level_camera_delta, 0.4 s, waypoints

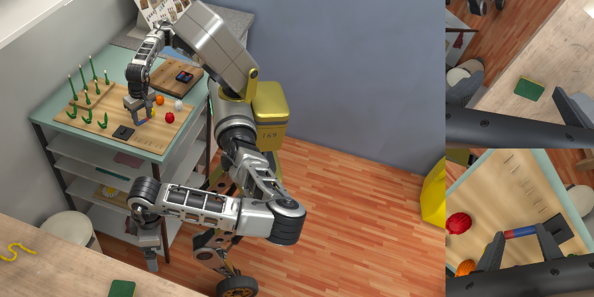R -255 982 1034, 0 100 0, -70 0 -71, 49. L -129 847 447, 0 100 0, 11 0 -99, 110. Base. Camera 1056, 4 74 67, 100 -5 0

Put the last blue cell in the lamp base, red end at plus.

R525479558501560500490 L500500500 B500500500
